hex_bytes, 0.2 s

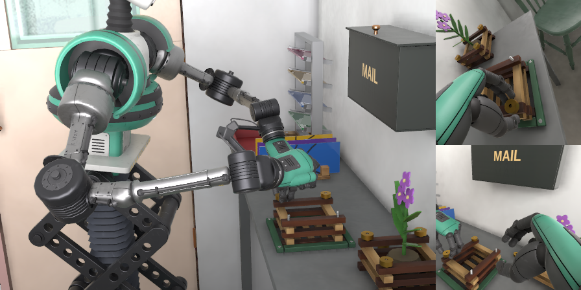R 137 429 1128, 12 71 70, 86 -43 28, 32, tips 15 23 125, 24 71 126, 6 70 125, -10 40 66, -22 39 59. L 133 553 1359, 0 100 0, -40 -1 92, 28, tips 14 -25 124, 24 -69 125, 6 -68 125, -10 -40 61, -22 -40 55. Base. Camera 641, -1 29 96, 100 4 0

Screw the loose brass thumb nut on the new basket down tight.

800800800800800800A928008008008008008008008008008008008008008008008027F97F98077EF369B4A8008008008008008008008008008008008007FC7FF80C800800800
